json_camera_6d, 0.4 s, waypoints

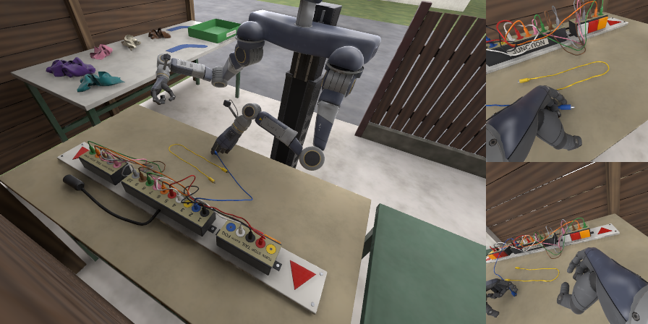R -353 -277 1062, 56 83 2, -68 48 -55, 11, tips 18 28 106, 18 65 108, 7 43 75, -10 41 66, -22 39 59. L -110 -71 1042, -33 34 88, 60 -65 47, 49, tips 15 -3 125, 15 -91 125, 6 -44 75, -10 -41 66, -21 -39 59. Base. Camera 1482, 6 -72 -70
{"right": {"position": [-0.353, -0.277, 1.062], "rotation": [0.465, -0.295, -0.835, -0.684, 0.479, -0.550], "gripper": 0.011, "thumb": [0.018, 0.028, 0.106], "index": [0.018, 0.065, 0.108], "middle": [0.007, 0.043, 0.075], "ring": [-0.010, 0.041, 0.066], "little": [-0.022, 0.039, 0.059]}, "left": {"position": [-0.110, -0.071, 1.042], "rotation": [-0.731, -0.682, -0.003, 0.599, -0.645, 0.474], "gripper": 0.049, "thumb": [0.015, -0.003, 0.125], "index": [0.015, -0.091, 0.125], "middle": [0.006, -0.044, 0.075], "ring": [-0.010, -0.041, 0.066], "little": [-0.021, -0.039, 0.059]}, "base": [0.000, 0.000, 0.000]}

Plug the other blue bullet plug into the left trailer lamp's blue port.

{"right": {"position": [-0.353, -0.277, 1.062], "rotation": [0.466, -0.294, -0.835, -0.684, 0.479, -0.550], "gripper": 0.011, "thumb": [0.018, 0.028, 0.106], "index": [0.017, 0.065, 0.107], "middle": [0.007, 0.043, 0.075], "ring": [-0.010, 0.041, 0.066], "little": [-0.022, 0.039, 0.059]}, "left": {"position": [-0.118, -0.063, 1.035], "rotation": [-0.706, -0.708, 0.010, 0.602, -0.592, 0.536], "gripper": 0.033, "thumb": [0.016, -0.013, 0.112], "index": [0.016, -0.077, 0.107], "middle": [0.006, -0.044, 0.075], "ring": [-0.010, -0.040, 0.066], "little": [-0.021, -0.039, 0.059]}, "base": [0.000, 0.000, 0.000]}
